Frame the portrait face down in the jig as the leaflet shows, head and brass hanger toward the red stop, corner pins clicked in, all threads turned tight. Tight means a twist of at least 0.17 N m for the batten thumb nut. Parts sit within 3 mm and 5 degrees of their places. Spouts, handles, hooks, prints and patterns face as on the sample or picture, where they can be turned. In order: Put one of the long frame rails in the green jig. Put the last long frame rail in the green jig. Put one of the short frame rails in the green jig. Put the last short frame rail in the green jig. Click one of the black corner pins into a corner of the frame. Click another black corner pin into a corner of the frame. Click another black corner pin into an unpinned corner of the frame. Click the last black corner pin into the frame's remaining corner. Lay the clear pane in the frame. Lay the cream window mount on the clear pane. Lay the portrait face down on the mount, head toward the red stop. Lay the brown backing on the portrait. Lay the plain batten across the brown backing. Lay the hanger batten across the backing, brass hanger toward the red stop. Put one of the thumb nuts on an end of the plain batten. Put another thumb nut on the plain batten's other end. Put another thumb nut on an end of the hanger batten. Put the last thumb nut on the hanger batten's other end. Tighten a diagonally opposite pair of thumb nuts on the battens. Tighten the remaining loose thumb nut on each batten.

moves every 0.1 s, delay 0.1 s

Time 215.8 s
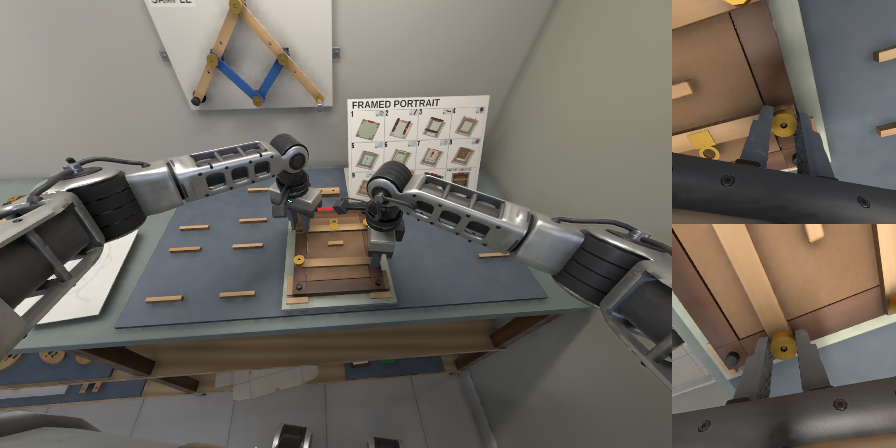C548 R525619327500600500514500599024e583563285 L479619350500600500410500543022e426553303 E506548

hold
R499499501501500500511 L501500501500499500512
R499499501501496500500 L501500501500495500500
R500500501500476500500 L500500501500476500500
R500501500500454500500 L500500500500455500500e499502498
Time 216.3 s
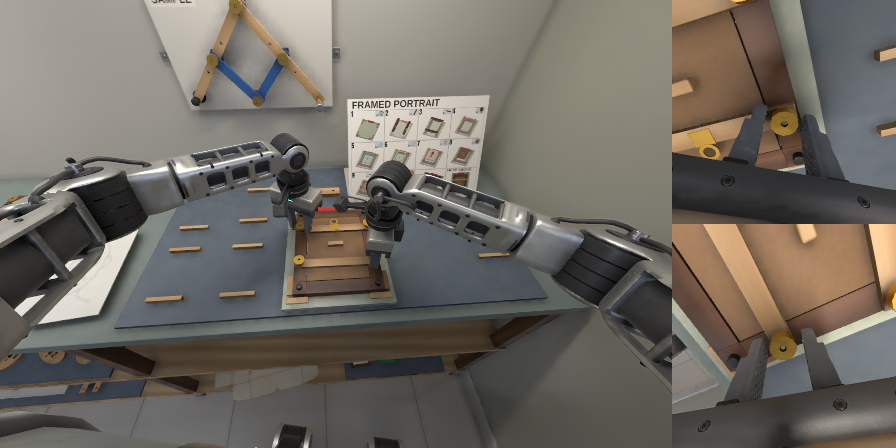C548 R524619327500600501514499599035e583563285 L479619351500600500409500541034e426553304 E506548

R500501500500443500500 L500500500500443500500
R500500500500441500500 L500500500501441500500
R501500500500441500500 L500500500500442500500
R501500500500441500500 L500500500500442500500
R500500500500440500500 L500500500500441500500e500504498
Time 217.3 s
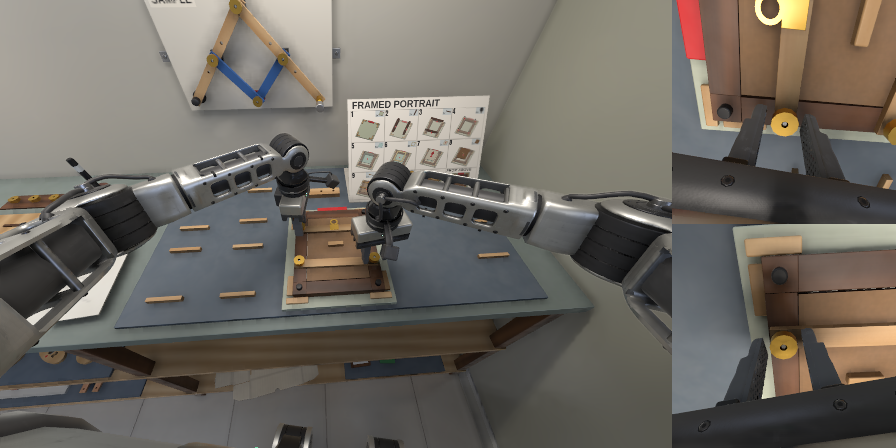C548 R524619327500600500406500466035e585554288 L479619351500600500503500400034e427559301 E506548

R500500500500441500500 L499500500501441500500e500505498
R500500500500440500500 L500500500500442500500
R500500500500440500500 L500500500500442500500
R500500500501441500500 L500500500500441500500
R500500500500441500500 L500500500500441500500
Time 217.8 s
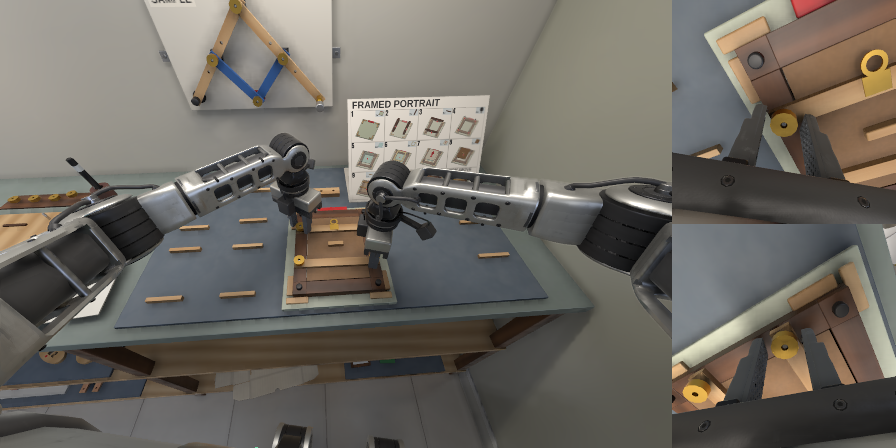C548 R524619327500600500486500401035e584550290 L479619351500600500589500455034e428563300 E506548

R500500500500441499500 L500500500500442499500
R500500500500441500500 L500500500500442500500e502507495
R500500500500440500500 L500500500500441500500
R501500500500440500500 L500500500500441500500
R500500500500441500500 L500501500500442500500
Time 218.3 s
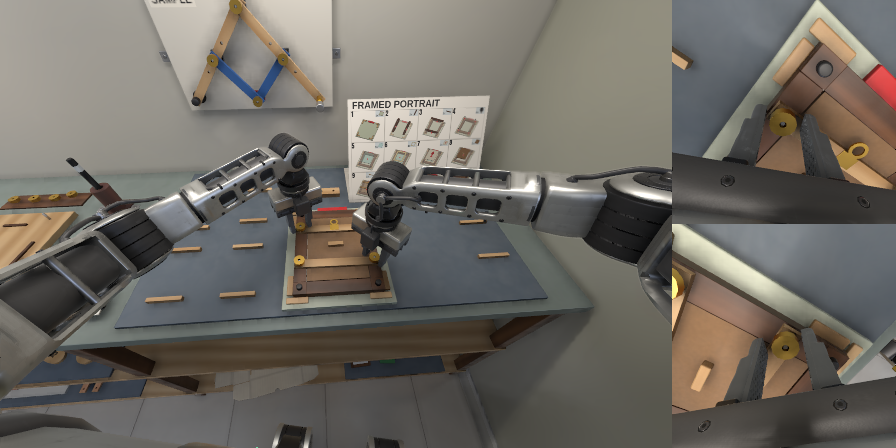C548 R524619327500600500581500442035e584547291 L479619351500600500582500557034e430568298 E506548

R500500500500441500500 L500500500500442500500e505508496
R500500500500445499500 L500500500500445500500
R500499500500465499500 L500500500501465500500
R500500500500486500500
R500500500 L500500500500498500500
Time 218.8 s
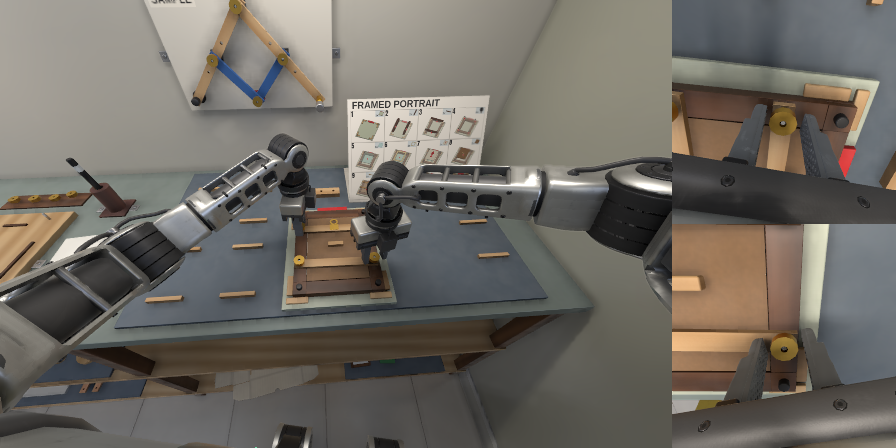C548 R524619327500600500595500532035e584544291 L479619351500600500503500600034e433572296 E506548

L500500500
hold
hold
hold
R500500500500500500466 L500500499500500500466
R500500500500504500500 L500500499500504500500
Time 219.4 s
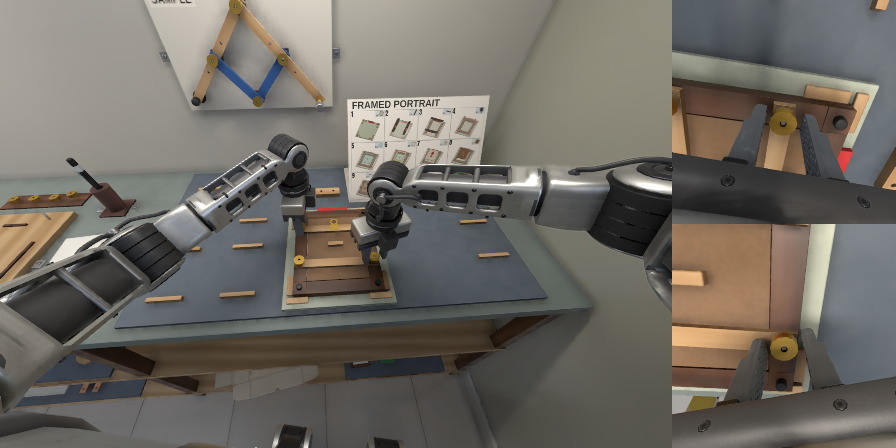C548 R524619327500600500594500534035e584544291 L479619351500600500501500600034e433572296 E506548

R500500500500522500500 L500500499500522500500
R500500500500542500500 L500500500500542500500
R500500500500552500500 L500500500500552500500
R500500500500554500500 L500500500500554500500
R500500500500554500500 L500500500500554500500e494489505
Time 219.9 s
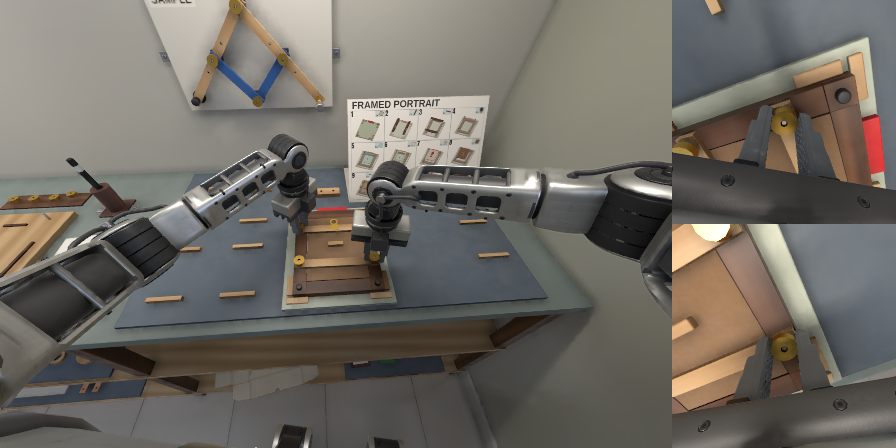C548 R524619327500600500597500474023e584546291 L479619350500600500558500582023e431570297 E506548

R500500500500554500500 L500500500500554500500
R500500500500554500500 L500500500500554500500
R500500500500555500500 L500500500500554501500
R500500500500555501500 L500500500500554500500
R499500500500554501500 L500501500500554500500
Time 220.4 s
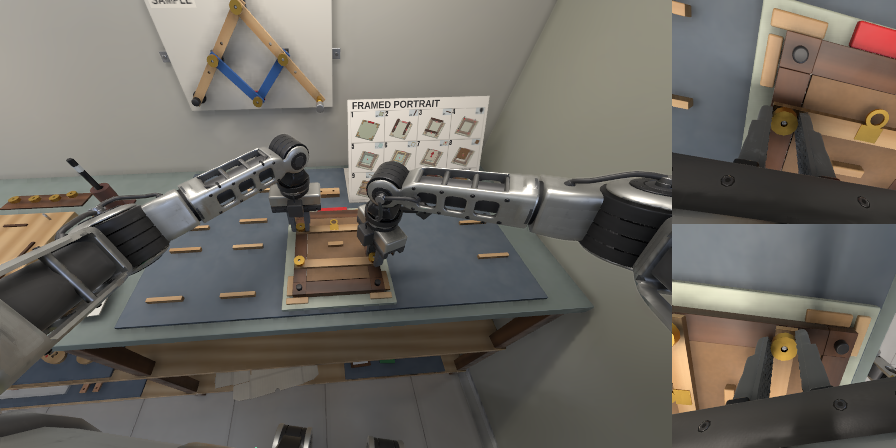C548 R525619327501600500531500405023e584549290 L479620350500600500600500497023e429566299 E506548

R499500500500554500500 L500501500500554500500e496490504
R499501500500554500500 L500501500500554500500
R499501500500554500500 L500501500500554500500
R500500500500554500500 L500501500500554500500
R500501501500554500500e501503499 L500501500500554500500
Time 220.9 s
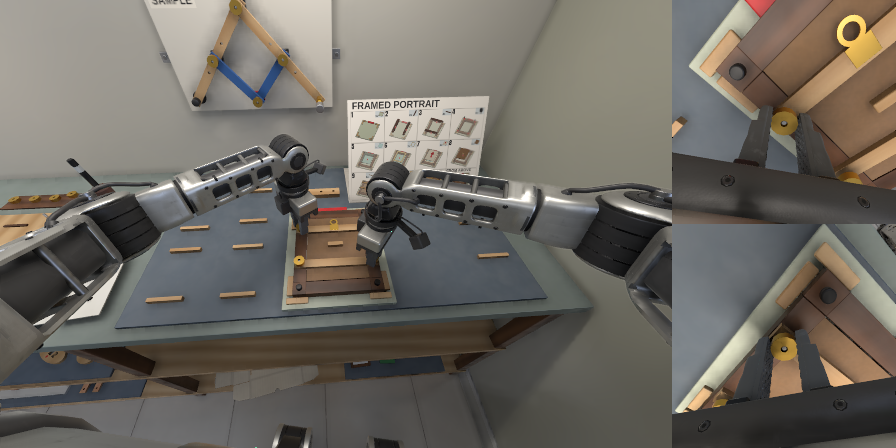C548 R524620327500600500438500422023e584552289 L479620351500600500552500415023e427562301 E506548

R500501501500554500500 L500501500500554500500
R500501501501554500500 L500501500500554500500
R500501501501552500500 L500501500500551500500
R501501501500544500500 L500501500500536500500e498493502
R501501501500535500500 L500501500500518500500
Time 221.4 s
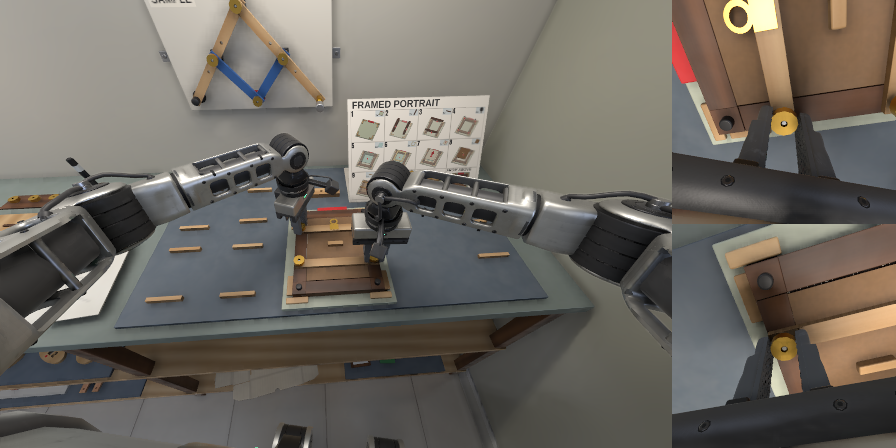C548 R524619327500600500400500506023e584554288 L479619351500600500461500408023e427558302 E506548

R501501501500530500500 L500501500500507500500
R501501501500529500500
R501501501500529499500
R501501501500527499500
R500501500500517500500
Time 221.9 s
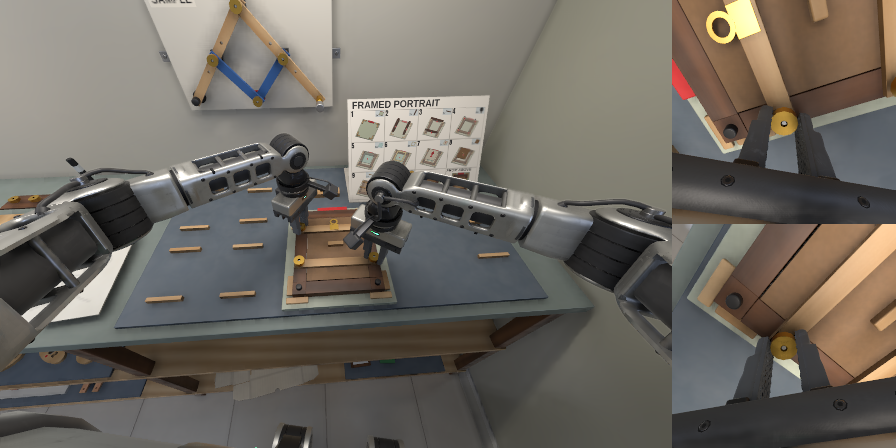C548 R524619327500600500418500557023e584557287 L479619351500600500452500412023e426557302 E506548

R500501500
R500501500500502500500
hold
hold
R500501500500501500512 L500501500500499500511
R501501500500497500500
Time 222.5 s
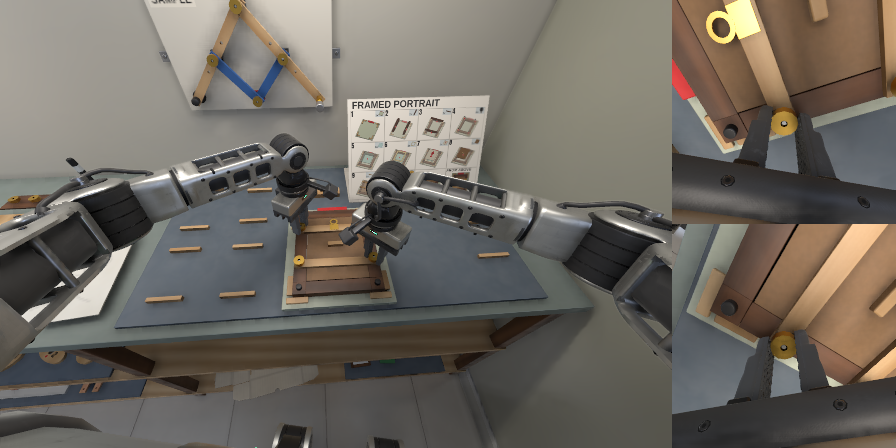C548 R524619327500600500424500565022e584557287 L479619351500600500452500412023e426557302 E506548

R501500500500478500500
R500499500500458500500
R499500500500448500500
R499500500500446500500 L500499500501496500500
R500500500500445500500 L500499500501477500500
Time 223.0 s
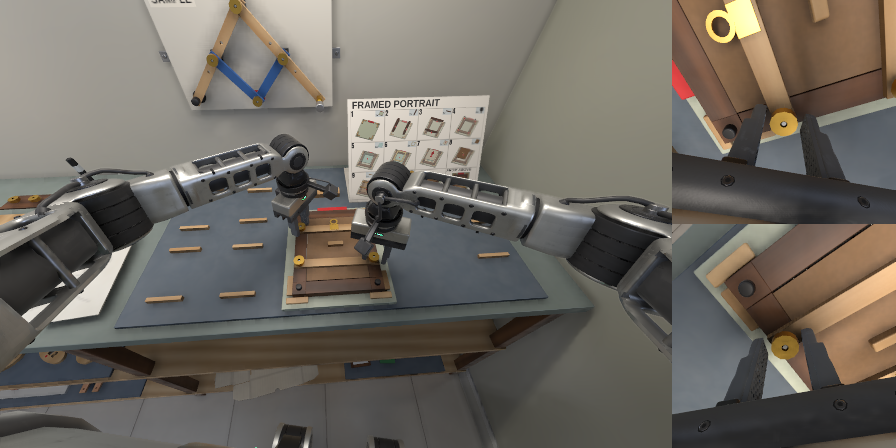C548 R524619327500600500402500520034e584555288 L479620350500600500453500412034e426557302 E506548

R500500500500445500500 L500500500500455500500
R500500500500445500500 L500500500500444500500
R500500500500445500500 L500500500500442500500
R500500500500445500500 L500500500500441500500
R500500500499446500500 L500500500500441499500e501505498
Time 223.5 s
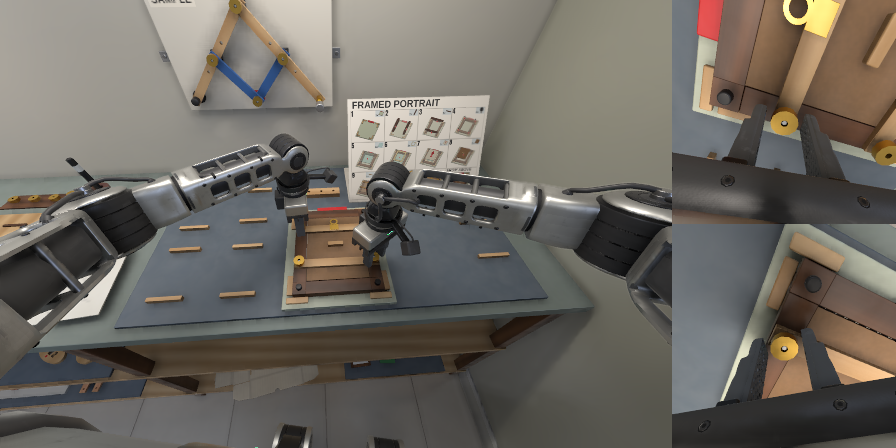C548 R524619327500600500431501428034e584552289 L479619350500600500526500403034e427560301 E506548

R500500500499446500500 L500499500500441499500
R500500500500445500500 L499499500500442500500
R500500500500445501500 L500500500500442500500
R500500500500445500500 L500500500500441500500
R500500501500446500500 L500500500500441500500
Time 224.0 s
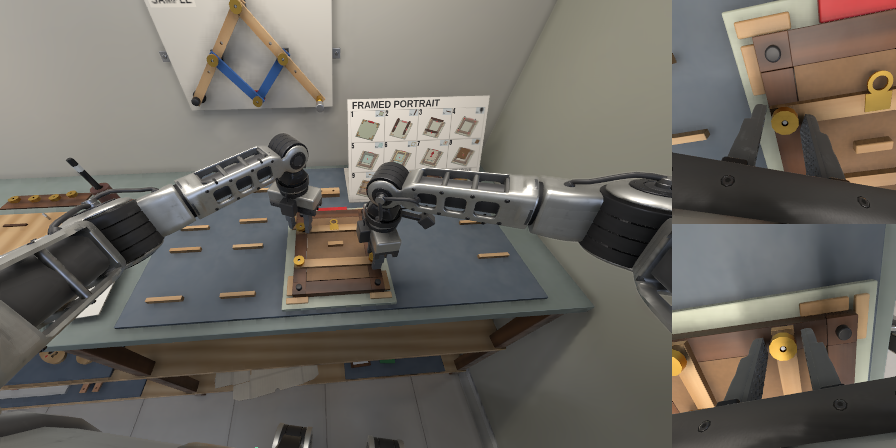C548 R524620327500600500524500403034e584548290 L479619350500600500597500477034e428564299 E506548

R500500500500445500500 L500500500500442500500
R501500500500445500500 L500500500500442500500e504507497
R500500500500445500500 L500500500500441500500
R500500500500446500500 L500499500500441500500
R500500500500449500500 L500500500500445500500
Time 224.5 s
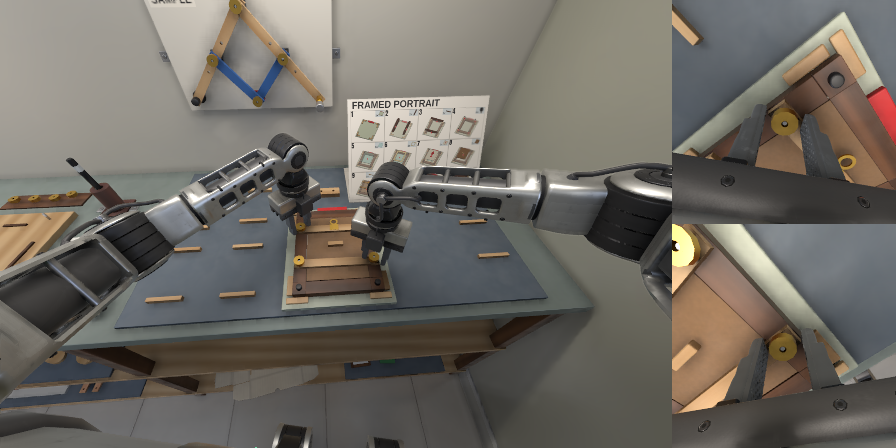C548 R524620327500600500595500468034e584546291 L479619351500600500566500575034e430569297 E506548

R500500500500467500500 L500500500500466500500
L500500500500487500500
hold
hold
R500500500500500500466 L501500500501501500466
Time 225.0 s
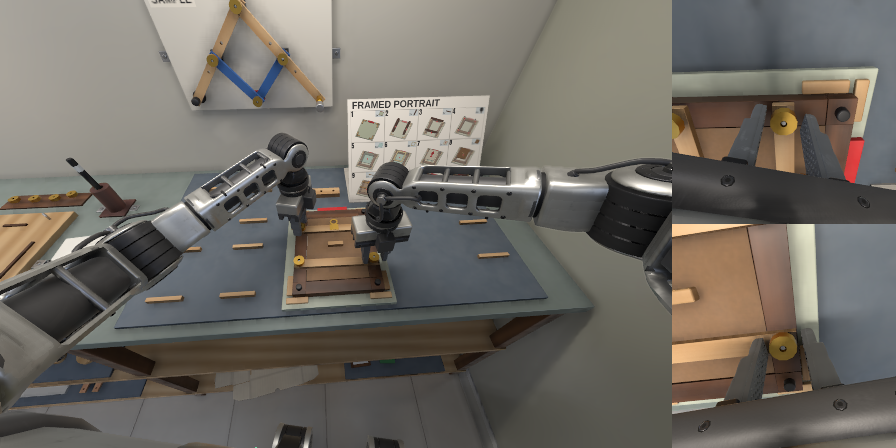C548 R524620327500600500599500516034e584545291 L479619350500600500520500598034e432571296 E506548

L501500500501504500500
L500501500500523500500
L500501500500544500500e493490505
L500501500500555500500
L500501500500557500500
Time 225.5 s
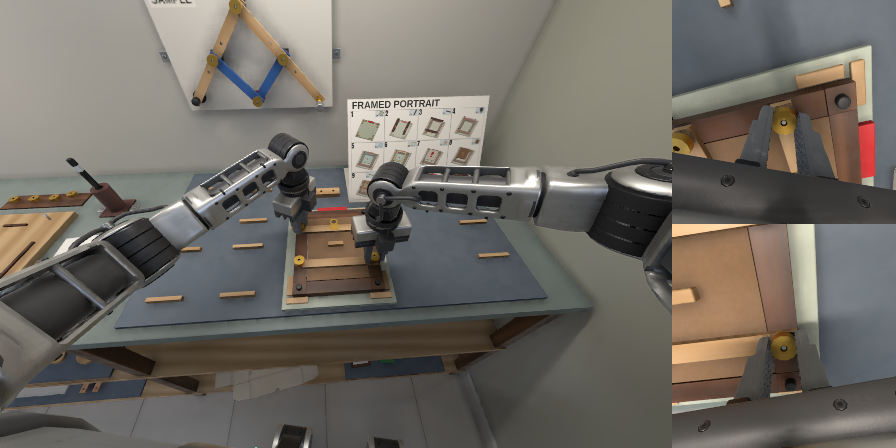C548 R524620327500600500599500516023e584545291 L479619351500600501550499587022e431570297 E506548

L500501500500558500500
L500501500500559501500
L500501500500559501500
L499501500500560501500
L499500500500561500500e494489504
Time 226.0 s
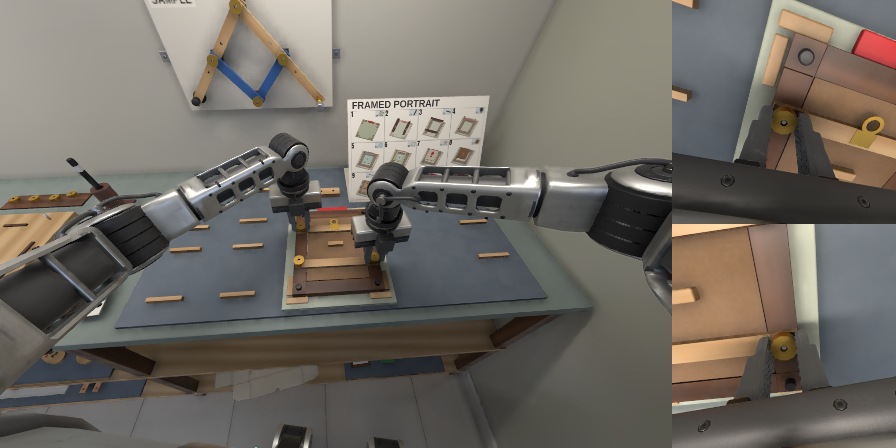C548 R524620327500600500599500516023e584545291 L479619351500600500600500505023e429565299 E506548

L499500499500560500500
L499500500500559501500
L500500500500559501500
L500500501500560500500
L500500500500560500500
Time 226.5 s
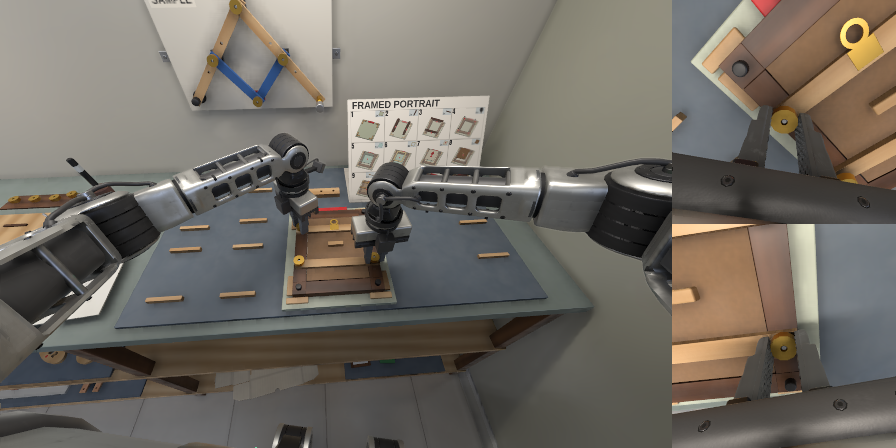C548 R524620327500600500599500516023e584545291 L479619351500600500555500416024e427561301 E506548

L500500500500559500500
L501500500500559500500e499491504
L501500500501560500500
L500500500501559500500
L500500500500558501500
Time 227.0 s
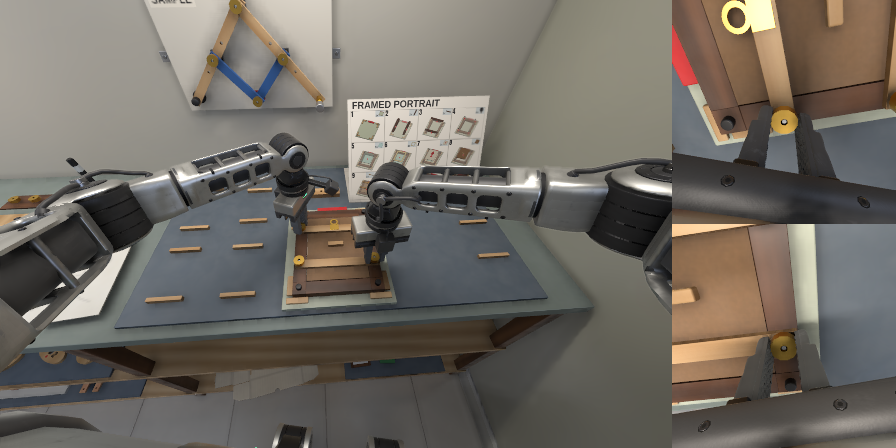C548 R524620327500600500599500516023e584545291 L479619351500600500455501411023e426557302 E506548

L500500499500559501500
L500500499500559500500
L499500500500559500500
L499500500500557501500e499491503
L499500500500555501500
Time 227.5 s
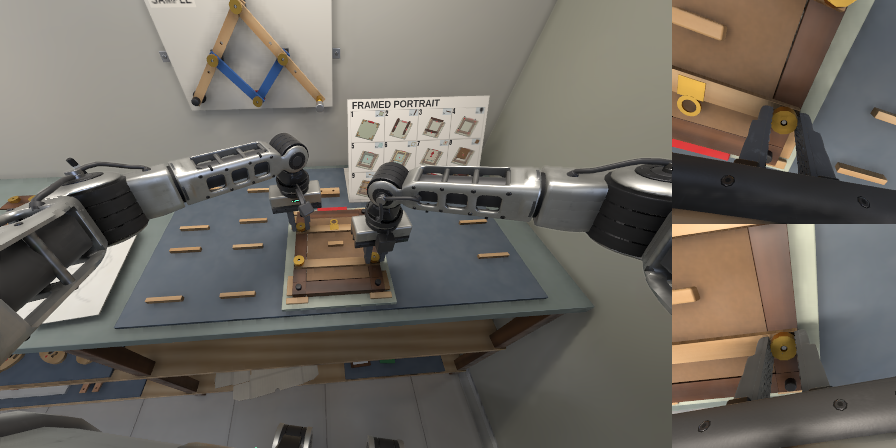C548 R524620327500600500599500516023e584545291 L479619351500600501400500493023e426555303 E506548

L499500500500536500500
L500500500500515500500
hold
hold
R500500501499500500512 L499500501500500500512
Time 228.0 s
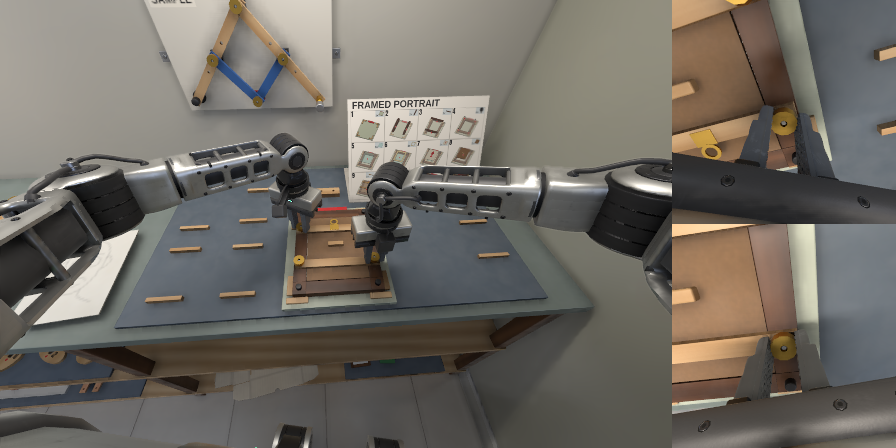C548 R524620327500600500599500516023e584545291 L479619350500600501410500544022e425553304 E506548

R500500501499499500500 L499500501499496500500
R499500500500491500500 L499500500499476500500
R499500499500484500500 L500500500500456501500
R500500499500488500500 L500500500500445501500
R500500500 L501500500500443500500
